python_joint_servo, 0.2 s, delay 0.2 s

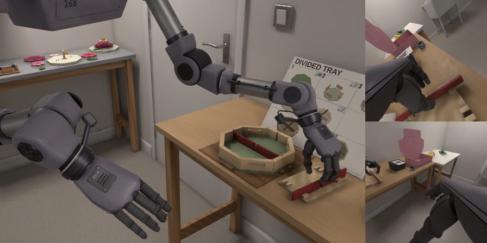R joints -18 12 130 31 -69 18, 379 -203 180, 0 50 -86, 100 0 0, 96, tips 15 -12 123, 26 105 124, 5 106 125, -16 106 122, -40 102 103. L joints 25 4 65 23 -57 -33, 609 260 66, 1 0 -100, -91 42 -1, 33, tips 15 -23 125, 23 -71 125, 5 -71 125, -11 -40 66, -27 -37 59. Torso joints 586. Base. Camera 754 -594 610, -51 74 -43, 83 56 -1
right.servo_j([-0.321, 0.201, 2.269, 0.549, -1.203, 0.320])
right.gripper.move(0.096)
right.move_thumb(0.015, -0.012, 0.123)
right.move_index(0.026, 0.105, 0.124)
right.move_middle(0.005, 0.106, 0.125)
right.move_ring(-0.016, 0.106, 0.122)
right.move_little(-0.040, 0.102, 0.103)
left.servo_j([0.439, 0.072, 1.131, 0.396, -1.000, -0.568])
left.gripper.move(0.033)
left.move_thumb(0.015, -0.023, 0.125)
left.move_index(0.023, -0.071, 0.125)
left.move_middle(0.005, -0.071, 0.125)
left.move_ring(-0.011, -0.040, 0.066)
left.move_little(-0.027, -0.037, 0.059)
torso.move(0.586)
base.move(0.000, 0.000, 0.000)

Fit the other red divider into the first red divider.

left.servo_j([0.446, 0.071, 1.097, 0.398, -0.973, -0.575])
left.gripper.move(0.027)
left.move_thumb(0.015, -0.028, 0.125)
left.move_index(0.023, -0.068, 0.125)
left.move_middle(0.005, -0.068, 0.125)
left.move_ring(-0.012, -0.040, 0.065)
left.move_little(-0.027, -0.037, 0.058)
